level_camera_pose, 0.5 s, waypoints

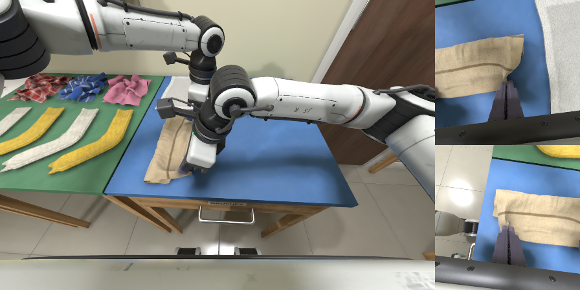R -91 358 203, -44 90 2, 6 1 100, 2. L -76 359 381, -20 98 1, 6 1 100, 2. Base. Head 0 52. Camera 1181, 0 78 62, 100 0 0
R477590301456590502506501600002 L481590345480598501506501600002 B500500500 E500500

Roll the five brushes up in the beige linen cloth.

R477590299456590502506501600018 L481590346480598501506500600018 E501500
